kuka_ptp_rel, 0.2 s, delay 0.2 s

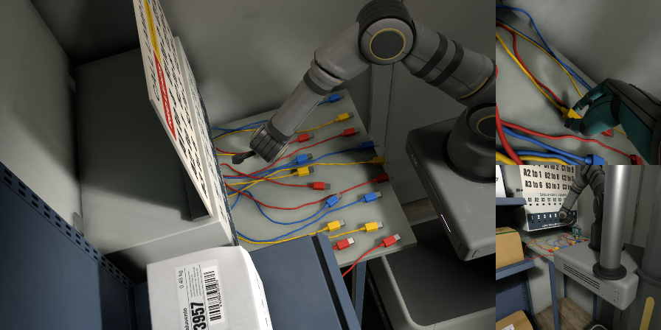R joints 32 46 23 98 -67 61 134, 462 -205 856, 0 0 -100, -22 -97 0, 3, tips 13 28 104, 14 51 106, 6 36 57. Torso joints 578. Base. Camera 509 484 1883, 2 -55 -84, -96 23 -17

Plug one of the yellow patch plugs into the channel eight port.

PTP_REL {A1 0.96, A2 -0.96, A3 0.00, A4 2.94, A5 -1.66, A6 -1.37, A7 0.79}
GRIP(0.0)
SET_thumb({thumb_x -1.2, thumb_y -9.4, thumb_z 2.6})
SET_index({index_x -1.7, index_y 9.6, index_z 2.6})
SET_middle({middle_x -0.5, middle_y 0.6, middle_z 1.5})
